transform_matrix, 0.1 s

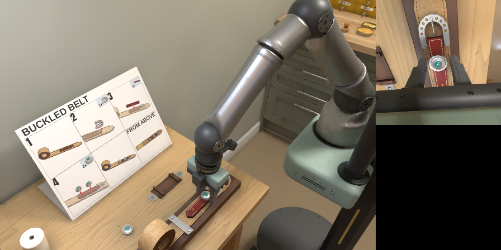R 224 489 59, 0 0 -100, -100 5 0, 39. Camera -111 954 818, 50 -57 -66, -75 -66 0
matrix: -0.053 -0.999 0.001 0.224 -0.999 0.053 -0.002 0.489 0.002 -0.001 -1.000 0.059; gripper: 0.039

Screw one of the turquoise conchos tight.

matrix: 0.401 -0.916 0.001 0.225 -0.916 -0.401 -0.001 0.489 0.002 -0.001 -1.000 0.059
